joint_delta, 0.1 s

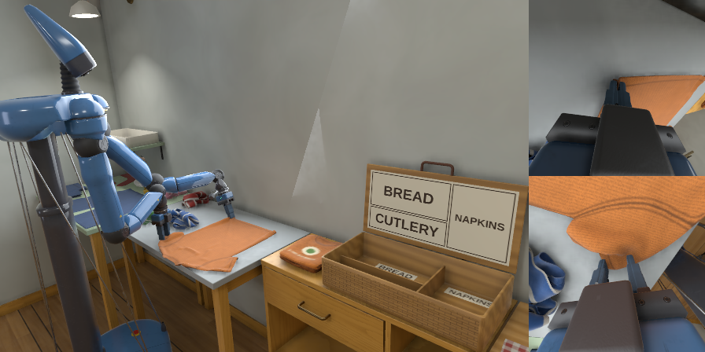R joints -52 0 107 0 -107 93, 297 64 814, 1 0 -100, -65 -76 -1, 35. L joints -2 30 64 20 -84 26, 649 121 824, 16 -34 -93, 38 -85 37, 4. Torso joints 674. Base. Camera 213 -1698 1547, 32 91 -27, 93 -35 -7

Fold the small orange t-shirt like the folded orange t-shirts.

R500501494501501500493 L501500499501500499496 B500500500
